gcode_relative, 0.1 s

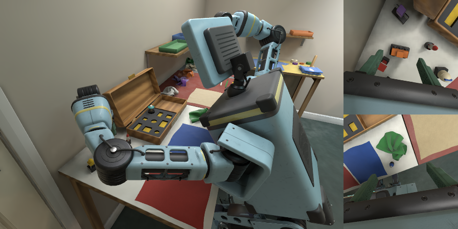R 347 -257 1110, 0 0 -100, 0 -100 0, 110. L 630 299 877, 8 -16 -98, -88 -48 1, 77. Base. Camera 60 650 1374, 44 -71 -55, -84 -54 3

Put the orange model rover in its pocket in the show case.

T2 G91 G1 X0.7 Y1.4 Z-7.6
